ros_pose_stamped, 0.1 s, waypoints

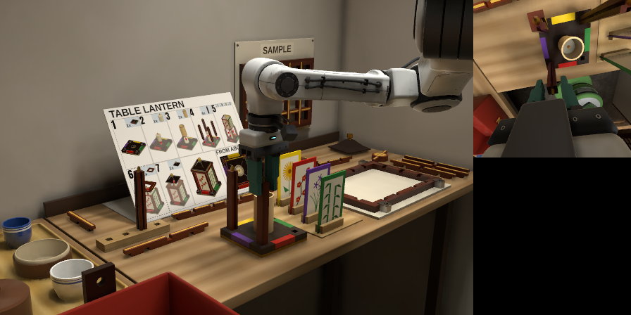R 614 -268 154, 0 0 -100, -67 -75 0, 34. Base. Camera 529 757 511, 13 -95 -28, -99 -14 0
pose: {position: {x: 0.6144, y: -0.2681, z: 0.1538}, orientation: {x: 0.934, y: -0.356, z: -0.002, w: 0.001}}
gripper: {position: 0.0342}
base: {forward: 0.0000, left: 0.0000, turn_left: 0.000}

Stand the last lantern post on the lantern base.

pose: {position: {x: 0.6146, y: -0.2681, z: 0.1873}, orientation: {x: 0.935, y: -0.356, z: -0.001, w: 0.000}}
base: {forward: -0.0001, left: 0.0004, turn_left: 0.000}
